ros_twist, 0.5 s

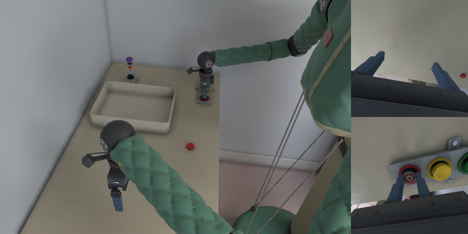R 497 -455 840, -7 0 -100, 0 -100 0, 29. L 717 368 1075, 0 0 -100, 0 -100 0, 110. Base. Camera 542 867 1803, 6 -75 -65, -99 -12 4

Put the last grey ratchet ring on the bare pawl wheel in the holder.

right_twist: {linear: {x: -0.005, y: 0.001, z: -0.003}, angular: {x: 0.00, y: -0.13, z: 0.00}}
right_gripper: {position: 0.015}
left_twist: {linear: {x: -0.001, y: 0.000, z: 0.001}, angular: {x: 0.00, y: 0.00, z: 0.00}}
left_gripper: {position: 0.110}
cmd_vel: {linear: {x: 0.000, y: 0.000}, angular: {z: 0.000}}
